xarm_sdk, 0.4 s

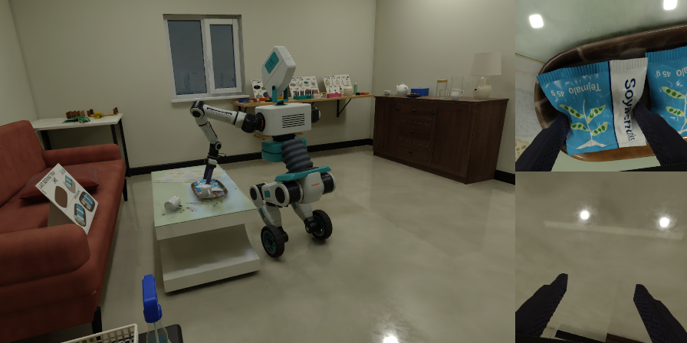R 422 -378 137, -35 -49 -80, 91 -37 -17, 90. L 321 450 28, 6 34 -94, -98 19 1, 88. Base. Camera -1614 1156 685, 83 -48 -28, -51 -86 -5
right.set_servo_cartesian([422.3, -378.0, 136.7, -167.8, 34.9, 75.1])
right.set_gripper_position(598)
left.set_servo_cartesian([321.3, 450.3, 27.8, 179.7, 20.1, -100.9])
left.set_gripper_position(586)
base.move(0.0, 0.0, 0.0)

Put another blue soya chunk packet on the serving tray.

right.set_servo_cartesian([422.3, -378.1, 136.7, -167.8, 34.9, 75.1])
left.set_servo_cartesian([322.2, 450.5, 26.1, 179.8, 20.1, -100.9])
left.set_gripper_position(679)
base.move(-0.2, 0.0, 0.0)
